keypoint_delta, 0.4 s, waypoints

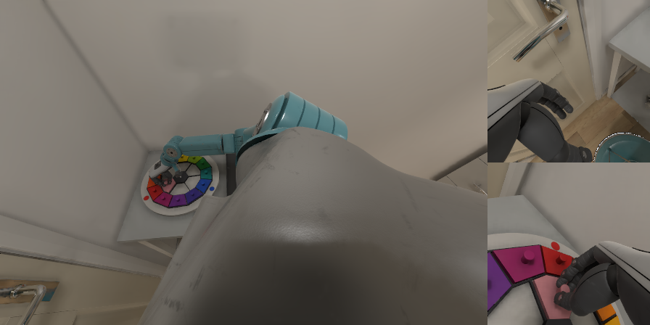R -349 627 381, 0 100 0, -99 0 -16, 5, tips 16 35 124, 24 55 125, 7 54 125. L -297 500 -98, 44 88 18, 90 -44 -5, 60, tips 15 -9 124, 21 -84 125, 4 -84 125. Base. Head -73 52. Camera 672, 0 78 62, 100 0 0

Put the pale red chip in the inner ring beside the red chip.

R500500500505500501496500499t500498500i500502500m500502500 L500500500504498500496502500t500500500i500500500m500500500 B500500500
